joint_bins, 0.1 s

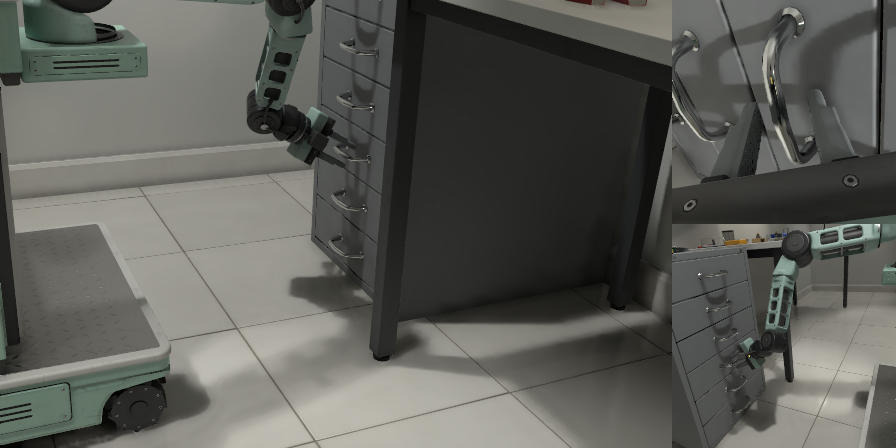R joints -10 89 30 87 25 -65 56, 823 139 44, 86 0 -50, 50 0 86, 37. Torso joints 318. Camera 18 -1446 619, 41 83 -39, 90 -43 5

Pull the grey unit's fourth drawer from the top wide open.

128 128 128 128 128 128 128 0 128
